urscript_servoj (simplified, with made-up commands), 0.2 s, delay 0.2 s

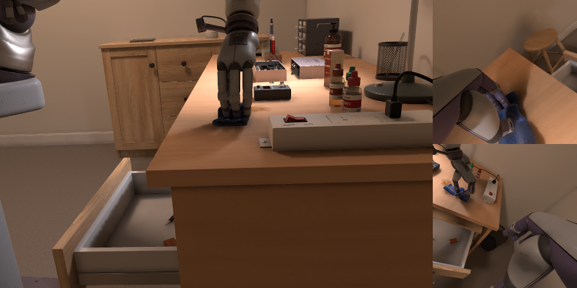R joints -44 37 108 -58 20 55, 477 137 960, 0 0 -100, 80 60 0, 106, tips 16 -12 136, 28 115 137, 6 116 138, -18 116 134. L joints 34 50 58 27 54 -91, 554 510 769, 3 -3 -100, -77 64 -4, 11, tips 17 -40 135, 24 -68 137, 6 -68 137, -13 -66 134. Camera 1140 126 942, -81 48 -32, 52 85 -5
right: servoj([-0.7713, 0.6497, 1.8841, -1.0122, 0.3439, 0.9547])
right: rq_move(0)
right: set_thumb([0.016, -0.012, 0.136])
right: set_index([0.028, 0.115, 0.137])
right: set_middle([0.006, 0.116, 0.138])
right: set_ring([-0.018, 0.116, 0.134])
left: servoj([0.5926, 0.8665, 1.0092, 0.4690, 0.9511, -1.5876])
left: rq_move(227)
left: set_thumb([0.017, -0.040, 0.135])
left: set_index([0.024, -0.068, 0.137])
left: set_middle([0.006, -0.068, 0.137])
left: set_ring([-0.013, -0.066, 0.134])

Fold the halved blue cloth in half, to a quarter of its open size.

left: servoj([0.5900, 0.8740, 1.0069, 0.4670, 0.9478, -1.5851])
left: rq_move(255)
left: set_thumb([0.019, -0.063, 0.126])
left: set_index([0.023, -0.053, 0.132])
left: set_middle([0.005, -0.060, 0.135])
left: set_ring([-0.013, -0.064, 0.134])
